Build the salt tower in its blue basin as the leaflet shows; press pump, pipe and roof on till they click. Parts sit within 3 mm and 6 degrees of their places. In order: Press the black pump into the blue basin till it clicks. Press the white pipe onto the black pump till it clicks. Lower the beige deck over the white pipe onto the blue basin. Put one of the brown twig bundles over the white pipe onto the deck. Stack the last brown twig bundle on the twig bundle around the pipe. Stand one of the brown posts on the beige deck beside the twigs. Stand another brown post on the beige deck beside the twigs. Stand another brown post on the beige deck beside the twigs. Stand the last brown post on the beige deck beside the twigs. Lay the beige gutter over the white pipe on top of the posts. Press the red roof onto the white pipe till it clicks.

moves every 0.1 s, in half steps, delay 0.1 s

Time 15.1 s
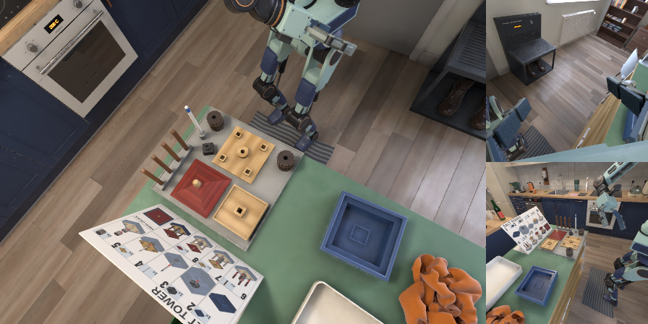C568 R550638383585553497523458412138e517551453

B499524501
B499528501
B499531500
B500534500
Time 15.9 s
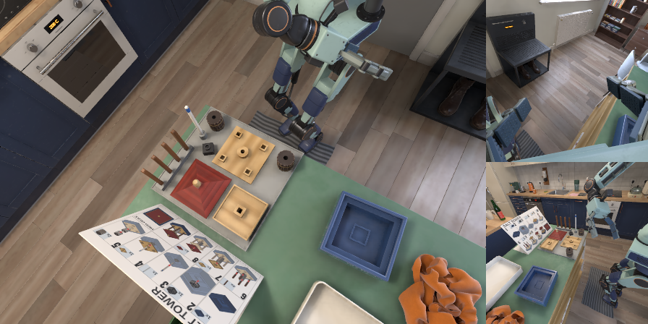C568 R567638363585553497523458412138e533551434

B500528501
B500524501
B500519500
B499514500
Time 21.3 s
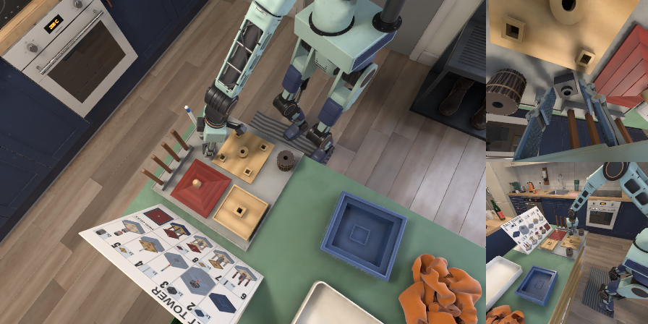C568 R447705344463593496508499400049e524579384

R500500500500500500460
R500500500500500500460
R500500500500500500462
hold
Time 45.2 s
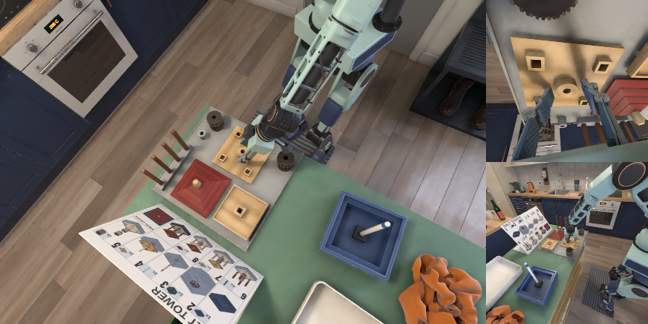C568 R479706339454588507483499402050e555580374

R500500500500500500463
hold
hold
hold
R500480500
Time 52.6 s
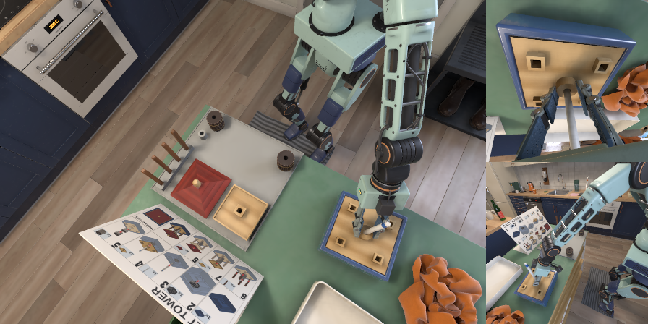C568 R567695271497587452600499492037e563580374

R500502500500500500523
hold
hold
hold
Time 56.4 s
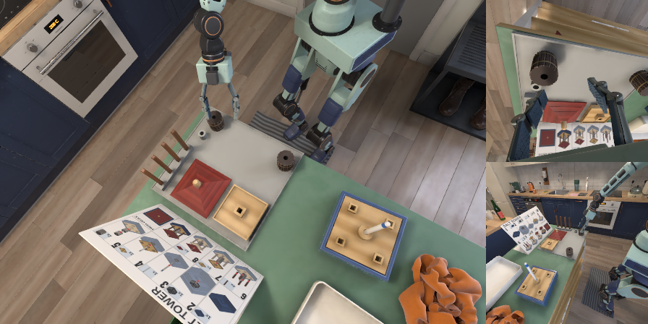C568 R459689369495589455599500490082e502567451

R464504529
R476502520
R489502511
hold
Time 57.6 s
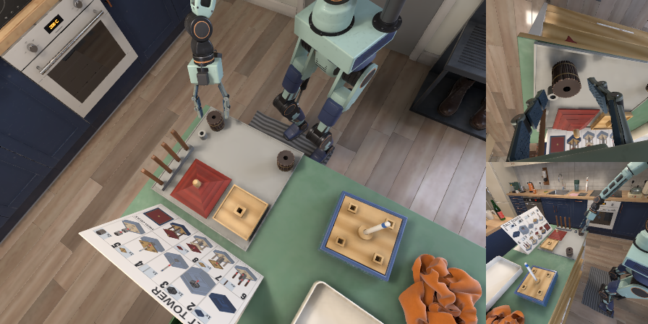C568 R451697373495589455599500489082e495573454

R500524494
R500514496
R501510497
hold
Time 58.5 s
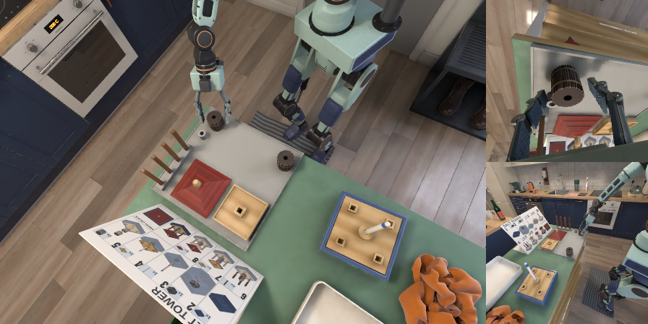C568 R451703371494589456599501489081e492576451

R500500500500500500460
R500500500500500500460
R500500500500500500490
R500500500500500500490
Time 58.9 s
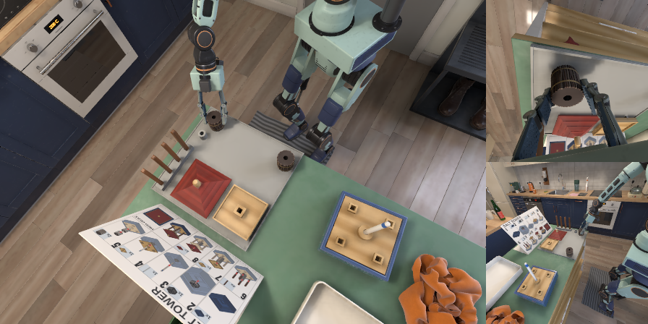C568 R451703371494589456599501489055e492576451

R500500500500500500490
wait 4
R502480499
R507458495
R527442477
R549440455500498500500
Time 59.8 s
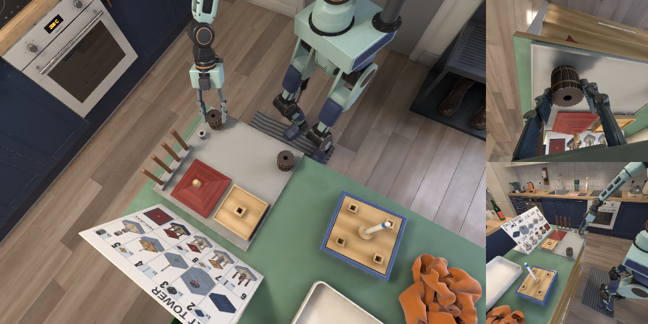C568 R452698371494589455599501489055e494574452

R564448439500496500500
R569458435
R573462433499496498500
R573462433
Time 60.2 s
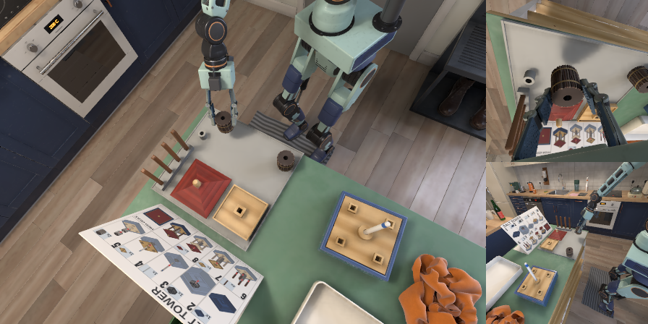C568 R465687359495589455600501491055e504565444

R575462433500496500500
R575460433
R573460433500496500500
R575462433
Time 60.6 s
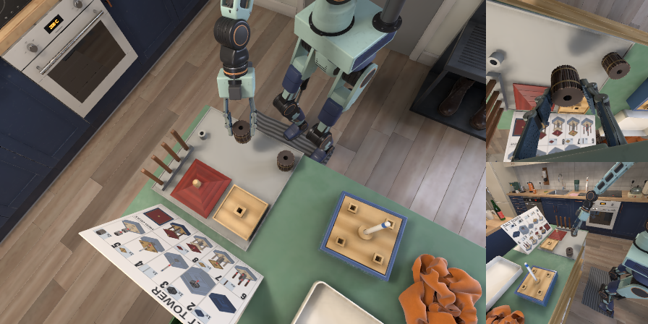C568 R481678345496589455600502493055e515559435

R573462433499498498500
R572462431499496498500
R574460431
R575462433
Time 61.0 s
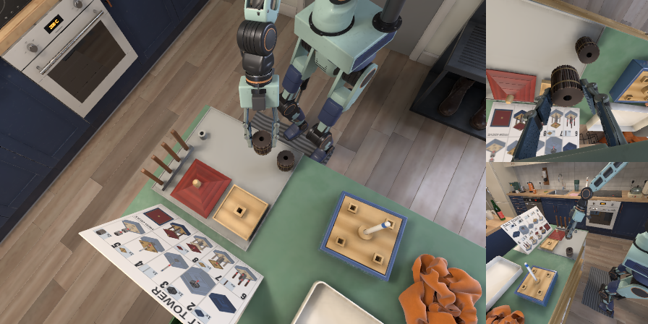C568 R498670330497590456600501496055e524555428

R575462433498496501500
R573462433
R574460431499496498500
R573460433
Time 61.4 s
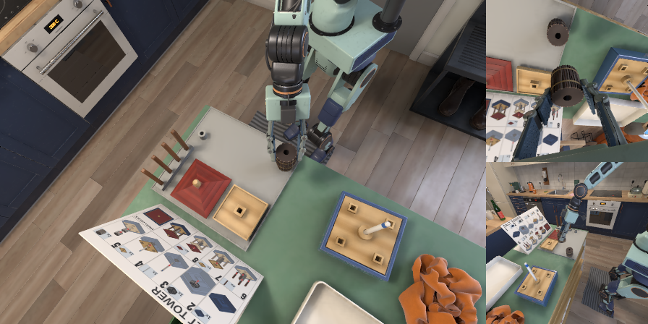C568 R515662316498589455600501498055e531554421

R575460433498496501500
R573462433
R574462431497498499500
R572462431499498498500
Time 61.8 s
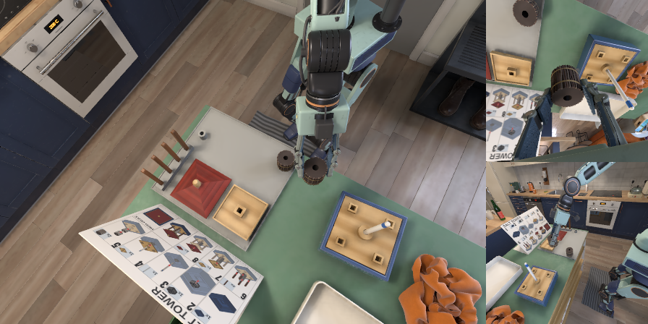C568 R531653301500589455600501500055e535556413

R573462433500496500500
R573462433498496501500
R573462433
R575462433497496499500
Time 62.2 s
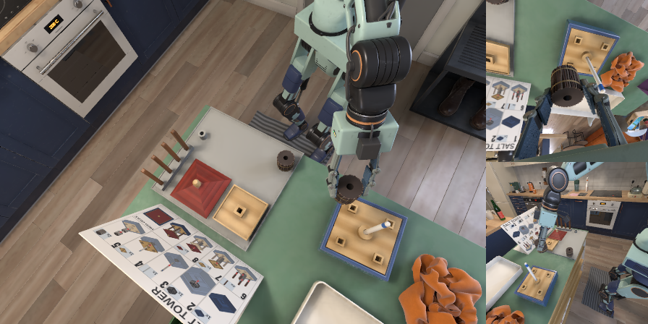C568 R547645287501589455600500502055e538559403

R572464436
R563472441498498501500
R544494459498498501500
R526516477
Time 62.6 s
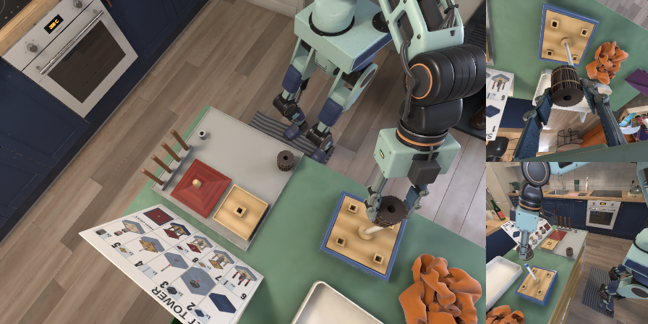C568 R563637273502589455600500504055e544566390

R510522492
R501516497
R500510500
hold
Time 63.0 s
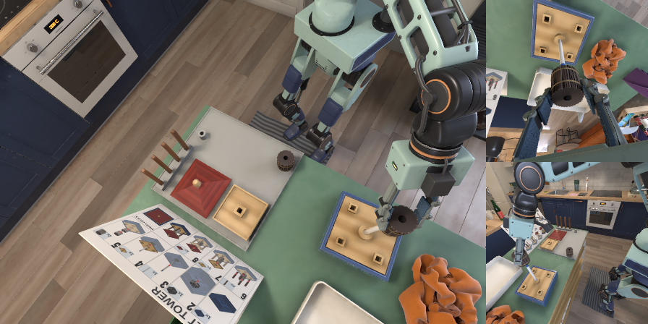C568 R566640270502589454600500505055e545568387

hold
hold
R498502501
R499506503
R501508502
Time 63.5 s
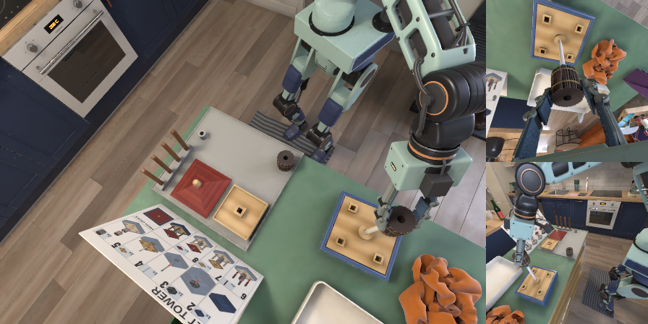C568 R566641270503589455600500505055e545568387

R500510500
R500512500
R500512500
R500510500
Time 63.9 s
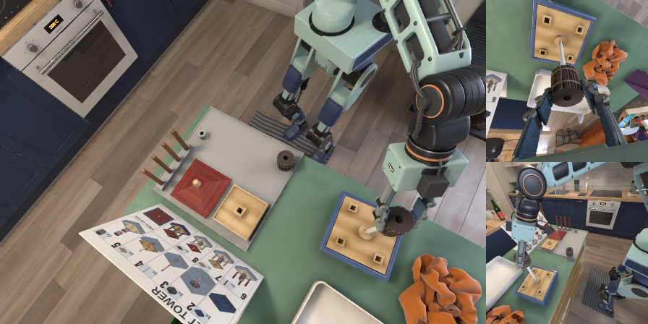C568 R566644270503589454600500505055e545568387

hold
hold
hold
R501520502
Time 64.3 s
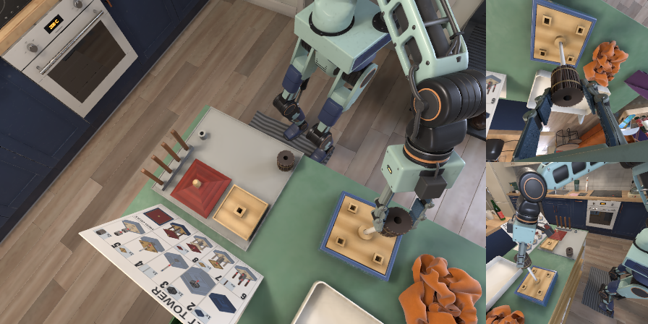C568 R566645270502589455600500505055e545569387

R501544502
R500560500
R500564500
R500566500
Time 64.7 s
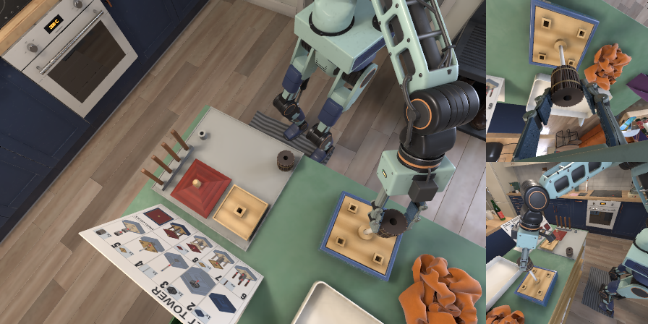C568 R566653270503589455600500505055e544570385

R500566500
R500566500
R501568502
R501568502
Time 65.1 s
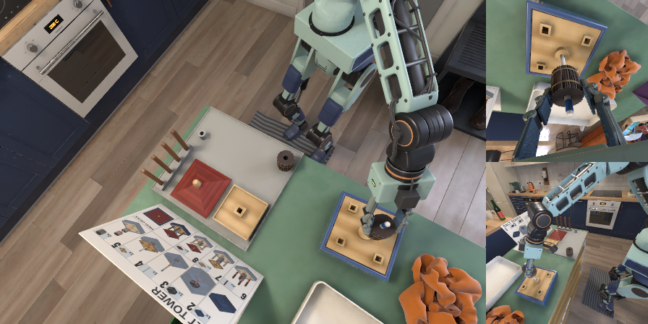C568 R566668270503589455600500505055e545573381

R500564500
R500552500
R500540500
R500524500
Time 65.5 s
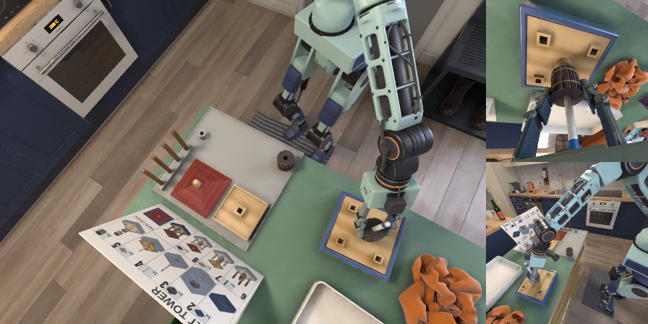C568 R566681270502589455600500505055e545578377

R498514501
R501508502
hold
hold
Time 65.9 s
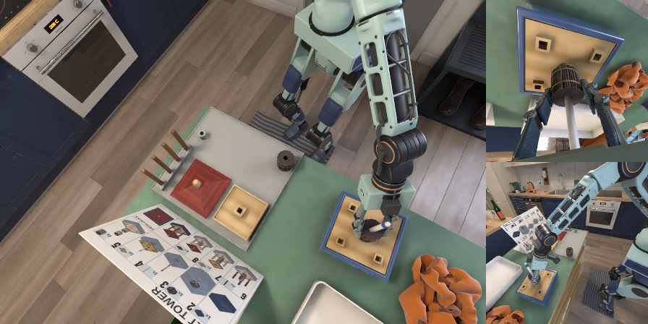C568 R566685270502589454600500505055e546579376

hold
R500502500502500499524
hold
R499500498
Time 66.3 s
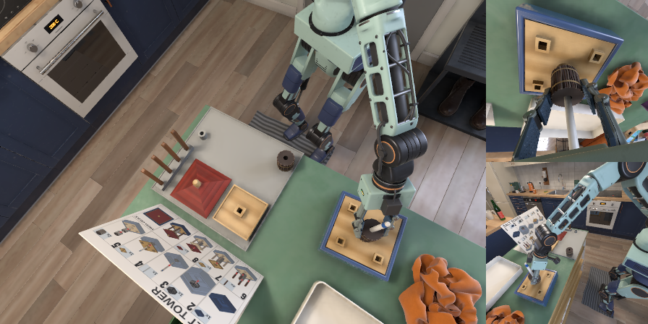C568 R566685270503589455600500505058e546579376

hold
hold
hold
R499486513
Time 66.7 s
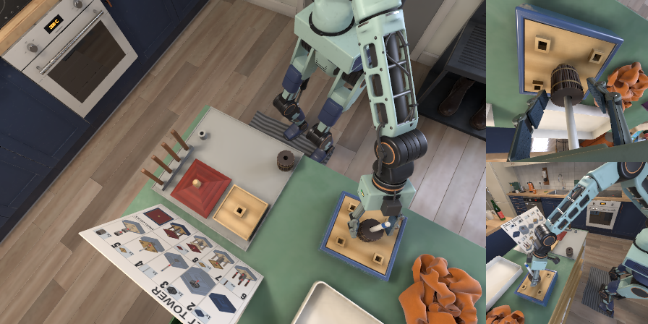C568 R566685270503589455600499505079e546579376

R497472531500500500503
R488458552500498500500
R477456569500494500500
R461472577503490501500e460456563
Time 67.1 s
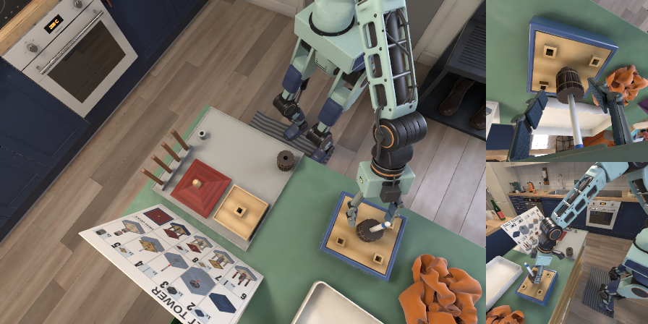C568 R564679278503589455600500506082e545573381

R445494575504486500500
R435512570506484500500
R430520568506484500500
R430520568505482502500
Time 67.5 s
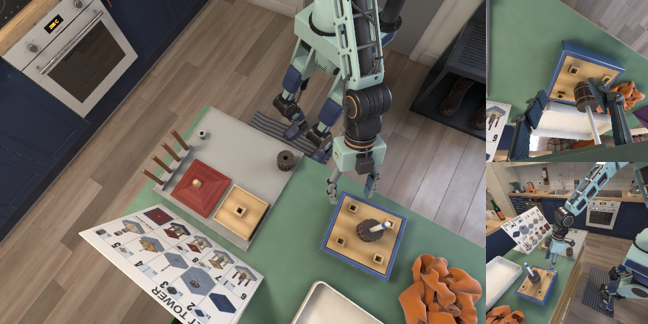C568 R552678294507590457599500516082e535566394

R430522568505482502500
R431520565506484500500
R429522566506484500500
R430522568506482500500
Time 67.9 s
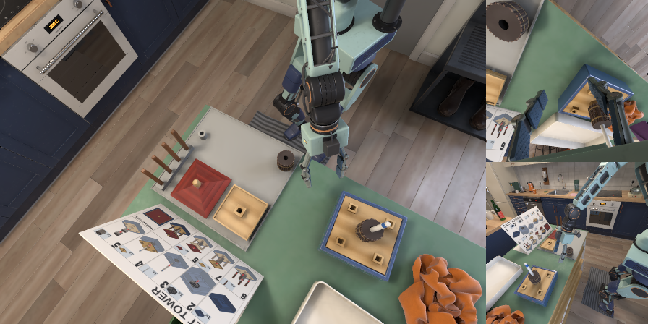C568 R536682308510592461596501528082e522565403

R433520566504482500500
R431520565504482500500
R433522564504484500500
R444518554504486500500
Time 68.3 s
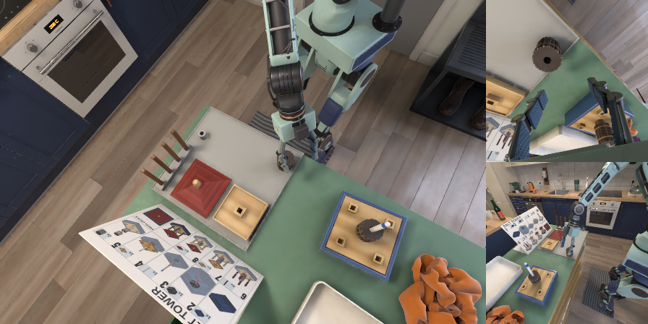C568 R521687323514593465591501541082e509567414

R457514544504490500500
R468508529503492501500
R479506519503496501500
R490504508
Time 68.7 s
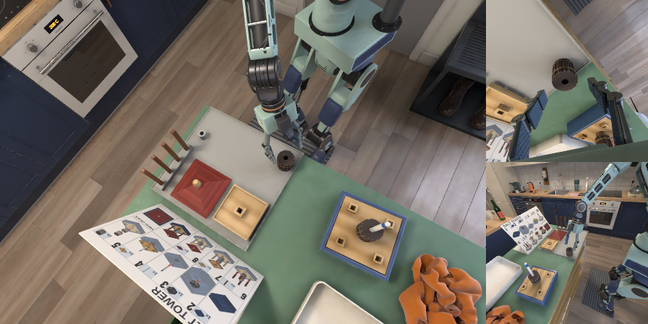C568 R512690331516593468588501548082e502569422

hold
R500500500
hold
R500502500
R501516497
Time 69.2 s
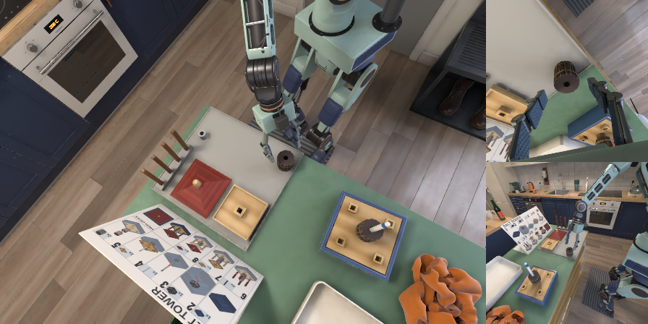C568 R511690332516594469588501548082e502570422

R503534492500498500500
R505544490
R505544492
R504534494
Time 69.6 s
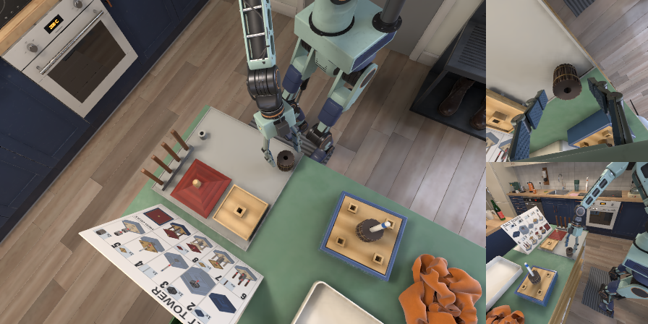C568 R512697330517594469587501548082e500573418

R502524495
R501516497
R501510497
hold
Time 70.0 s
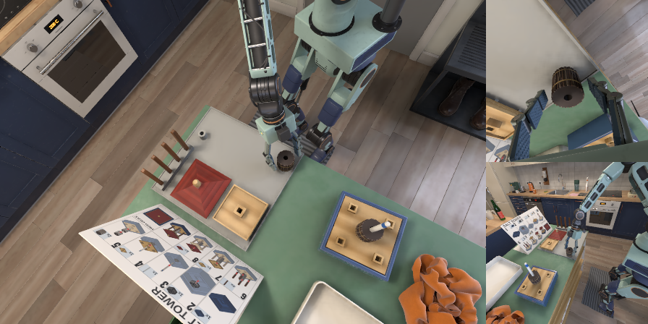C568 R513702329516594469587501548082e499576414

R500502500
R500500500500500500460
R500500500500500500460
R500500500500500500460
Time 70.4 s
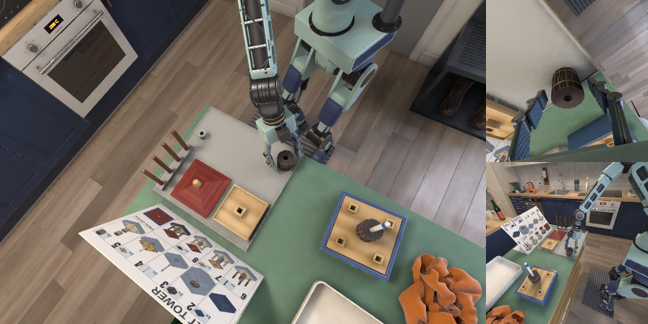C568 R513703329516594469587501548078e498576414

R500500500500500500460
R500500500500500500460
R500500500500500500490
R500500500500500500490
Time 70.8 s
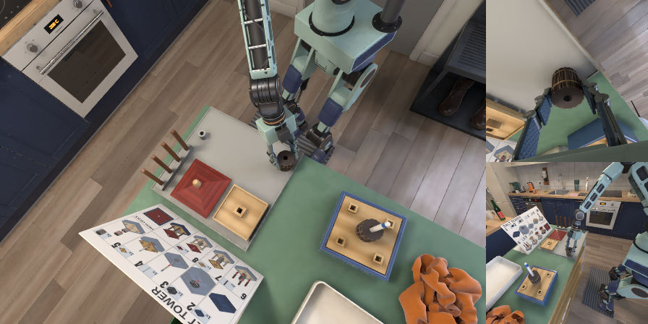C568 R513703329516594469588501548056e498576414

R500500500500500500490
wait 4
R500480500e501492513
R503458497e508482521
R514432486500504500500e524470519
R525418471500508500500e537464512
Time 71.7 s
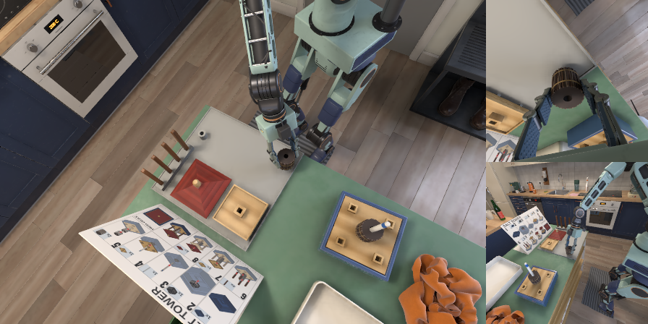C568 R513697329516594469588501548056e499574416

R535416458502510499500e545466500
R543422451502510499500e545472489
R548424445500510500500
R549428445498512501500
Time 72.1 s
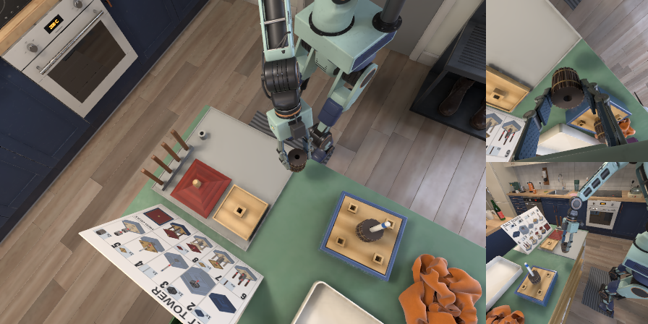C568 R522679319514594469591500541056e509567416

R551432442500512500500
R552434439500512500500
R553438437499514498500
R554440439497514499500
